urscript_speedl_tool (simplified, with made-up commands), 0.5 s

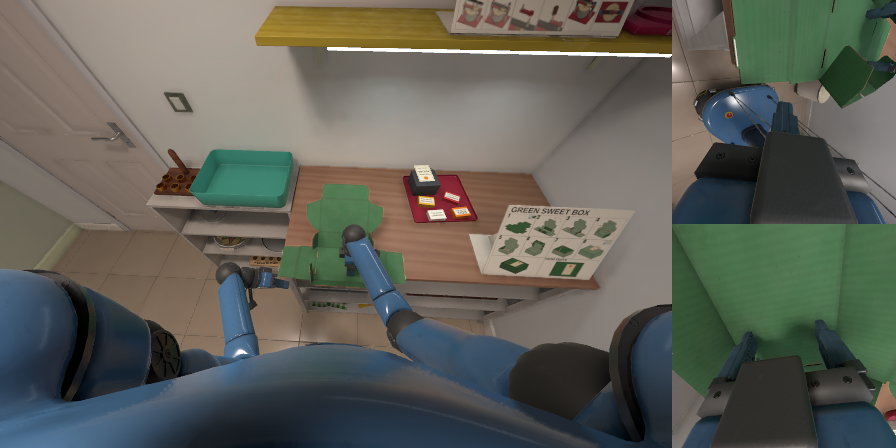R 59 860 378, 0 100 0, 6 0 100, 85. L -196 850 283, 65 75 10, 75 -63 -18, 0. Base. Camera 1735, 0 83 55, 100 0 0

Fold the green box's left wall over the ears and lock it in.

right: speedl(in_tool([0.000, 0.000, 0.000, 0.00, 0.00, 0.00]), a=5)
right: rq_move(24)
left: speedl(in_tool([-0.013, -0.143, 0.024, -0.23, 0.08, -0.27]), a=5)
left: rq_move(254)
set_base([0.000, 0.000, 0.000])
